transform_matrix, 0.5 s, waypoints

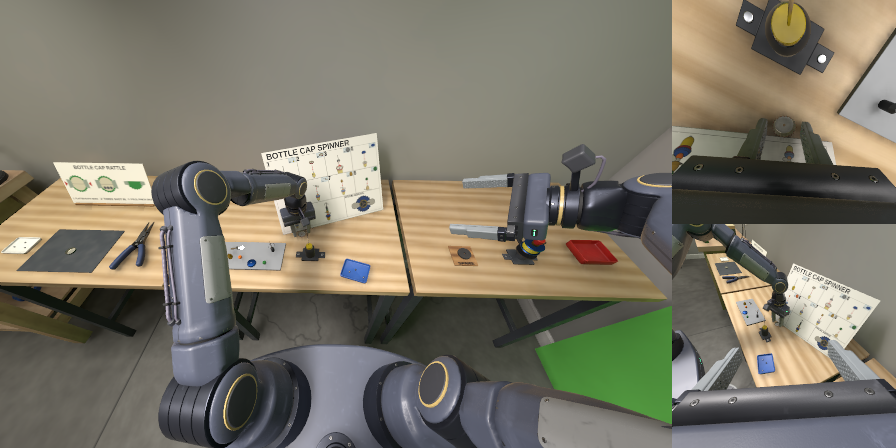R 366 -241 372, 45 76 -46, 89 -43 17, 110. L 565 145 21, 0 0 -100, -37 93 0, 42. Base. Camera 49 1 685, 64 2 -77, 3 -100 0
right matrix: 0.070 0.889 0.452 0.366 0.485 -0.426 0.764 -0.241 0.872 0.166 -0.461 0.372; gripper: 0.110
left matrix: -0.931 -0.366 -0.001 0.565 -0.366 0.931 -0.003 0.145 0.002 -0.002 -1.000 0.021; gripper: 0.042
base: 0.000 0.000 0.000

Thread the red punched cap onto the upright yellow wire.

right matrix: 0.069 0.889 0.452 0.366 0.486 -0.426 0.763 -0.241 0.871 0.167 -0.461 0.372
left matrix: -0.931 -0.366 -0.003 0.565 -0.366 0.931 -0.002 0.145 0.004 -0.001 -1.000 0.013; gripper: 0.028
